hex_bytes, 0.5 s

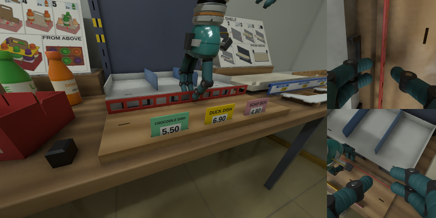R 243 -128 346, -45 83 33, 60 0 80, 23, tips 0 -20 145, 12 19 146, -12 20 146. L 80 90 298, -6 99 14, 33 15 -93, 24, tips 0 21 146, 12 -20 146, -12 -20 146. Base. Head -19 26. Camera 121, 0 44 90, 100 0 0

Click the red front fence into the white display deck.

800800800800800800D09800800800800800800800800800800800800800800800E6C8007A780080084C80180084E801800800800800800
